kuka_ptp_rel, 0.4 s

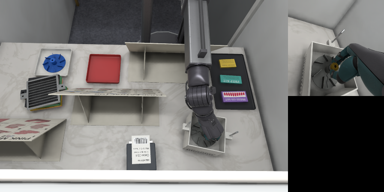R joints 5 86 255 29 -61 -55, 853 27 106, 1 -1 -100, 74 67 0, 20, tips 14 30 122, 24 64 123, 7 66 123, -8 28 65, -17 31 56. Torso joints 704. Base. Camera 1032 -267 902, -40 4 -92, 3 100 3

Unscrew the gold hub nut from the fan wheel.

GRIP(27.6)
SET_thumb({thumb_x 0.2, thumb_y -5.8, thumb_z 0.3})
SET_index({index_x 0.2, index_y 6.5, index_z 0.2})
SET_middle({middle_x 0.5, middle_y 6.6, middle_z -0.1})
SET_ring({ring_x -0.1, ring_y -0.1, ring_z 0.4})
SET_little({little_x -0.5, little_y 0.0, little_z 1.4})
